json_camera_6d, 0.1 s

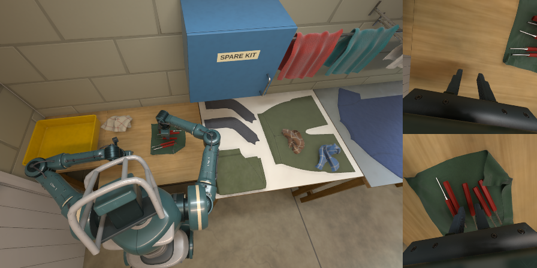R -215 9 1167, -3 48 87, 2 87 -48, 23. L -425 141 1042, -6 25 97, 99 -7 8, 34. Base. Camera 1080, 2 -49 -87
{"right": {"position": [-0.215, 0.009, 1.167], "rotation": [0.999, -0.002, 0.032, 0.017, 0.875, -0.484], "gripper": 0.023}, "left": {"position": [-0.425, 0.141, 1.042], "rotation": [-0.089, -0.966, 0.243, 0.994, -0.072, 0.076], "gripper": 0.034}, "base": [0.000, 0.000, 0.000]}

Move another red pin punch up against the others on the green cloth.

{"right": {"position": [-0.216, 0.009, 1.168], "rotation": [0.999, -0.003, 0.034, 0.019, 0.874, -0.485], "gripper": 0.020}, "left": {"position": [-0.425, 0.141, 1.042], "rotation": [-0.089, -0.966, 0.243, 0.995, -0.072, 0.076], "gripper": 0.034}, "base": [0.000, 0.000, 0.000]}
